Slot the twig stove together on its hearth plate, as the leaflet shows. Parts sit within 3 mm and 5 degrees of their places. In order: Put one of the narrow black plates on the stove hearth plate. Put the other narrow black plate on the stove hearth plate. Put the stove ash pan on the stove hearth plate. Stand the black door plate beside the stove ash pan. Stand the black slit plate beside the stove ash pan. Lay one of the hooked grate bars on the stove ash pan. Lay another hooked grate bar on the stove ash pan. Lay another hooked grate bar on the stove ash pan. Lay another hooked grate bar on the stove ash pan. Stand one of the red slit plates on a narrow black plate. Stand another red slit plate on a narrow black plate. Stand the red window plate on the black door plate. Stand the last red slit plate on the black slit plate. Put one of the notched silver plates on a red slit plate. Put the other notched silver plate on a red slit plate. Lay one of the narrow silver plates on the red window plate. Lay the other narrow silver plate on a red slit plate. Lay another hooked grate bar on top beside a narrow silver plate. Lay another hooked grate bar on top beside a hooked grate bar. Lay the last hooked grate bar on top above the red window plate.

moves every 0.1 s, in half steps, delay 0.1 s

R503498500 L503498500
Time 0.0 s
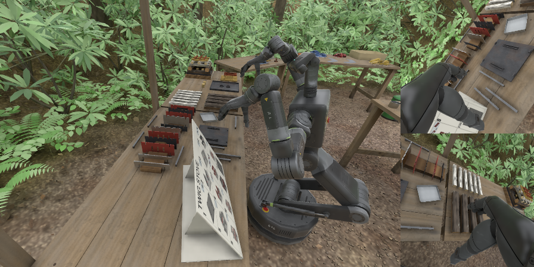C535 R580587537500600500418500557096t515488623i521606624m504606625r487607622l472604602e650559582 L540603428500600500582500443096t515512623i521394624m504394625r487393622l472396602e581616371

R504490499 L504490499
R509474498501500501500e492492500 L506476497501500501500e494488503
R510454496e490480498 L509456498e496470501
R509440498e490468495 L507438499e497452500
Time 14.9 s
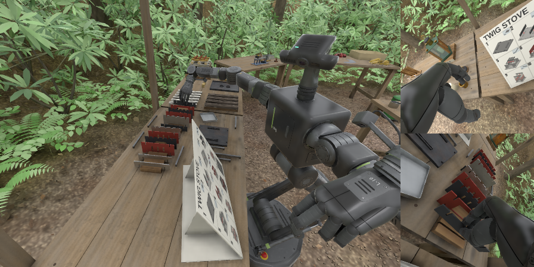C535 R478640556479598498483495402000t516539624i522551626m504550625r487549621l472549609e556588549 L554582297500600500599500517066t515493624i524413625m507413625r490460566l479461560e624594284

hold
hold
hold
hold
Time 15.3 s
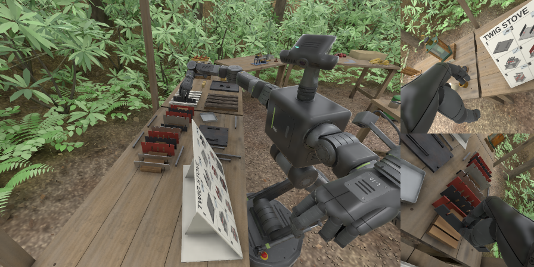C535 R477634556479598498483495402000t516539624i522551626m504550625r487549621l472549609e556587549 L554582297500600500599500517066t515493624i524413625m507413625r490460566l479461560e624594284

R499496499
R500494497
hold
R500496497
hold
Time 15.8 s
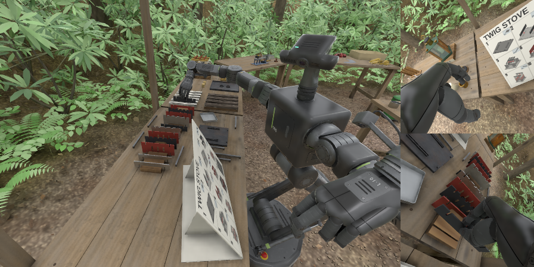C535 R477634556479598498483495402000t516539624i522551626m504550625r487549621l472549609e556587549 L554582297500600500599500517066t515493624i524413625m507413625r490460566l479461560e624594284

hold
R521482476501498501500 Lt500494500i500505500m500506500
R544466450 Lt500489500i500511500m500511500
R566462424501496501500 Lt500488500i500512500m500512500
R577470412499494501500 Lt500489500i500512500m500512500
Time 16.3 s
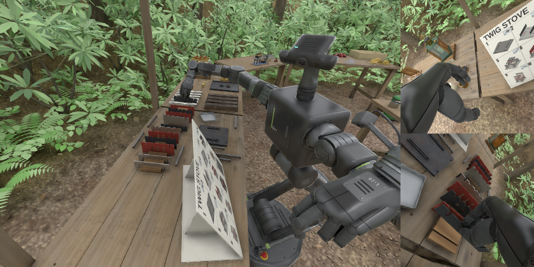C535 R481631552479598499484495401000t516539624i522551626m504550625r487549621l472549609e563588552 L554582297500600500599500517056t515488624i524418626m507418625r490460566l479461560e624594284

R583482404499492501500 Lt500498500i500502500m500502500l500500499
R584488402 Lt501486498i499507499m500507498r500500498l500500498
R583496401499494499500e573536506 Lt500499500i500503500m500502500r499500500l501500500
R583500401499494499500e565540503 Li500502500m500501500
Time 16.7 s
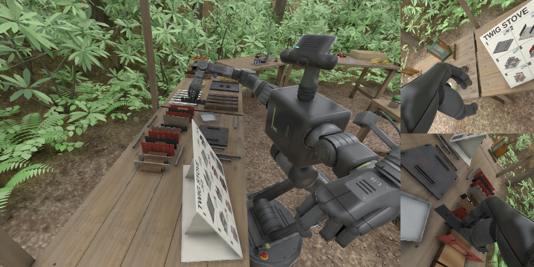C535 R496627535477597498488495401000t516539624i522551626m504550625r487549621l472549609e581594557 L554582296500600500599500517036t515478624i524427625m507428625r490460566l478461559e624594284

R581506402499492499500 Lt500490498i500507499m499506499r500500499l500500499
R583514404499492499500t503534482i496477488 Lt499500500i501500500m500501500r501500500l500500501
R580524406499494499500 Lt500501500i500499500l500500501
R578534408497494500500 Lm500497501r500500501l500500501
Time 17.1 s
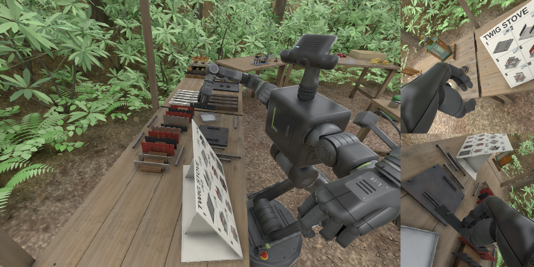C535 R512629516478597498492496400000t516539624i522551626m504550625r487549621l472549609e593601557 L554582296500600500599500517022t515470623i524434625m506433624r490460565l479461559e624594284

R571552417497494500500e556522493
R562568428499494499500e547522492
R539576451
R518570475
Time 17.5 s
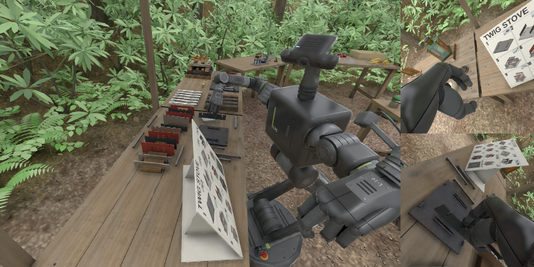C535 R526638500478597496496495400000t516539624i522551626m504550625r487549621l472549609e603605556 L554582296500600500599500517031t515476624i524430625m506430625r490460566l478461560e624593284

R505544493
R500518500
hold
hold
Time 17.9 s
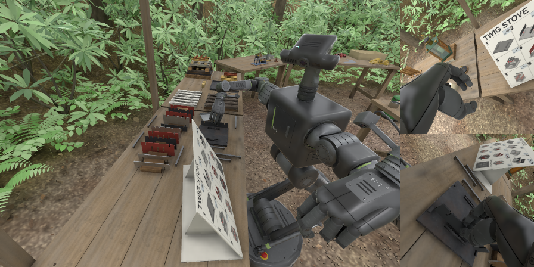C535 R529648497478598496496495400000t516539624i522551626m504550625r487549621l472549609e606605555 L554582296500600500599500517031t515476624i524430625m506430625r490460566l478461560e624594284

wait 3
R496498501 L496500501
hold
hold
L497498500
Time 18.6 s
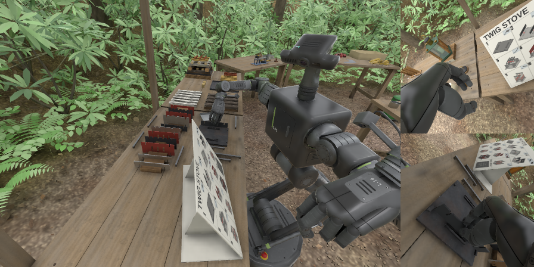C535 R528648497478598496496495400000t516539624i522551626m504550625r487549621l472549609e605605555 L554582296500600500599500517031t515476624i524430625m506430625r490460566l478461560e624593284

hold
hold
R500504500497502503500
R499508499496504504500
R499508499
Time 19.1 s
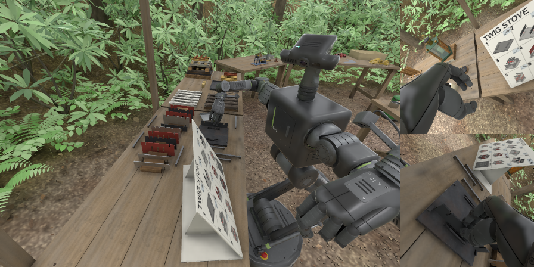C535 R528648497477597495496494400000t516539624i522551626m504550625r487549621l472549609e606605555 L554582296500600500599500517031t515476624i524430625m506430625r490460566l478461560e624593284

R497506500
R499508501
R499512501i496476488
R499514499
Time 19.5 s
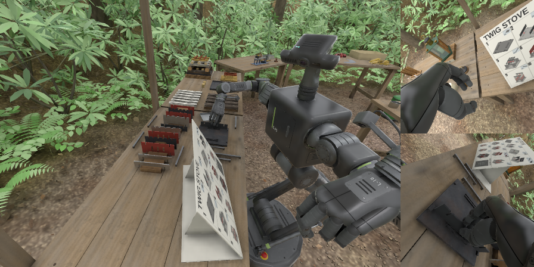C535 R528650497476597494495493400000t516539624i522551626m504550625r487549621l472549609e607606555 L554581296500600500599500517031t515476624i524430625m506430625r490460566l478461560e624593284

R499514499
hold
R499504501
hold
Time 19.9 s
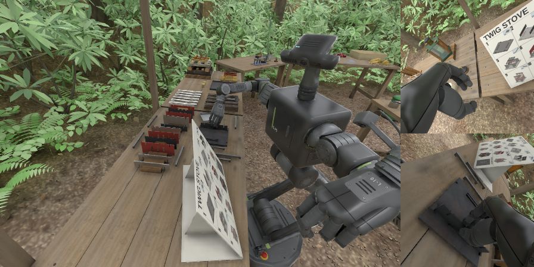C535 R528652497476597494495493400000t516539624i522551626m504550625r487549621l472549609e607605555 L554581296500600500599500517031t515476624i524430625m506430625r490460566l478461560e624593284

hold
L497500500
Rt501518493i498487495m500496498r501498499
R497500500t499500500i500501500m500499500r500499500
Rt500499500m500501500r500501500l500501500
R497498500t500499500i500502501m500502500r500502500l500502500
R494482500t500499500i500504501m500503500r500503500l500503500
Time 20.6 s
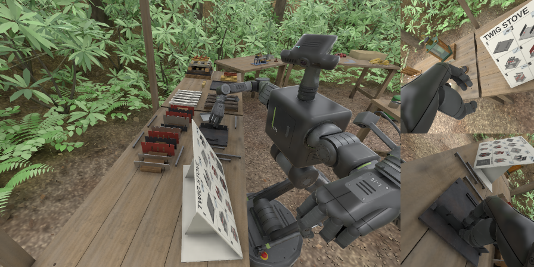C535 R528652497476597494495493400001t516536624i522551626m504551625r487549621l472550609e607605555 L554582296500600500599500517031t515476624i524430625m506430625r490460566l478461560e624593284

R487452501499500499500t500499499i500504500m500503500r500504500l500504500e486502502
R456434496499502496500t500492500i500511499m500510500r500511500l500510500e443488509
R410438493499504490500t500489500i500514499m500512499r500516501l500514500e389462514
R369454489501506486500t499492500m500512500r500513500l500510500
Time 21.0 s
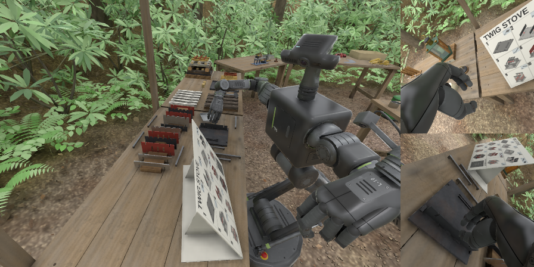C535 R524643496478597494494492400011t516532624i522559626m504558625r487557621l472557609e604605556 L554582296500600500599500517031t515476624i524430625m506430625r490460566l478461560e624593284

R352466491499508484500t499497500i499505500l500508500
R350474490499508484500l500505500
R353478490499508484500r500501500
R353484490501508486500
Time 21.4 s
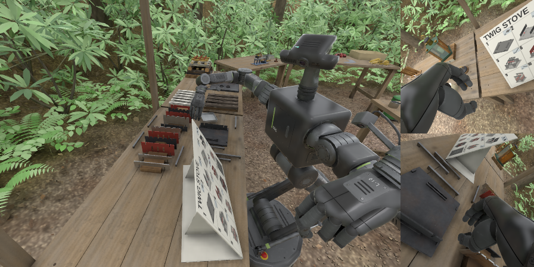C535 R496637494489599494489493401026t515526624i521567626m504567625r487567621l472568609e574592555 L554582296500600500599500517031t515476624i524430625m506430625r490460566l478461560e624593284

R356492490499508487500e362452434
R373504491499506490500e379466429
R401514495500506492500
R439520498500504494500
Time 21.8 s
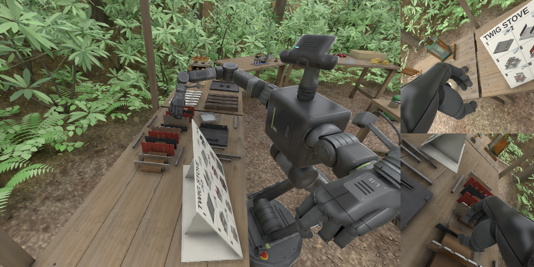C535 R471636492497600494484494402025t515526624i521567626m504567625r487567621l472569609e548582543 L554582296500600500599500517031t515476624i524430625m506430625r490460566l478461560e624593284

R473512503
hold
R503498503
hold
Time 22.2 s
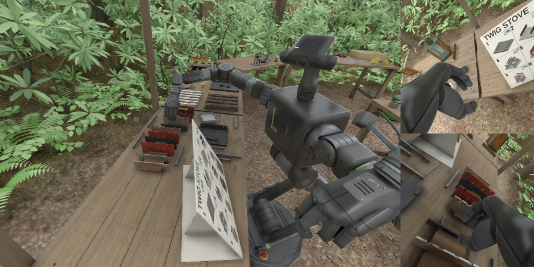C535 R465638492499600494482494402025t515526624i521567626m504567625r487567621l472569609e540582538 L554582296500600500599500517031t515476624i524430625m506430625r490460566l478461560e624593284

hold
hold
hold
R504498502
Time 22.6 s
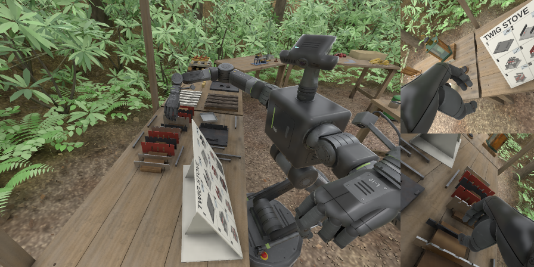C535 R465638492499600494482494402025t515526624i521567626m504567625r487567621l472569609e540582538 L554582296500600500599500517031t515476624i524430625m506430625r490460566l478461560e624593284

hold
hold
hold
hold
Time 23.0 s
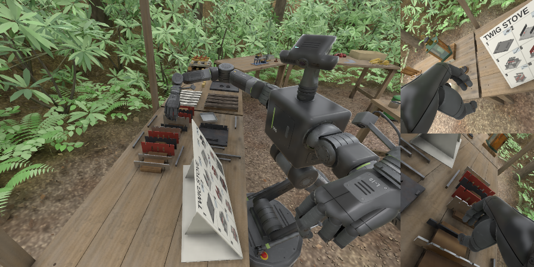C535 R466638492499600494482494402025t515526624i521567626m504567625r487567621l472569609e541582538 L554582296500600500599500517031t515476624i524430625m506430625r490460566l478461560e624593284

hold
hold
hold
R501510501t500503500i500496500m500497500r500497500l500496500
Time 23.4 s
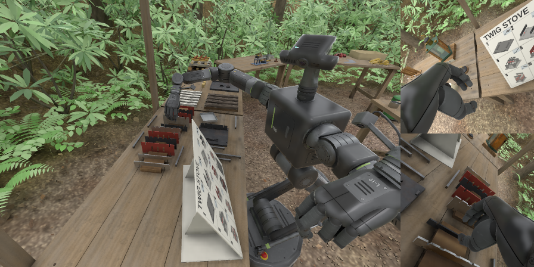C535 R466638492499600494482494402025t515526624i521567626m504567625r487567621l472569609e541582538 L554582296500600500599500517031t515476624i524430625m506430625r490460566l478461560e624593284

R501524501t500505500i500494500m500495500r500496500l500495500
R501540501r500495500l500494500
R500546500t500504500i500494500m500495500r500495500l501494500
R501552501t500504500i500494500m500495500r500495500l501494500
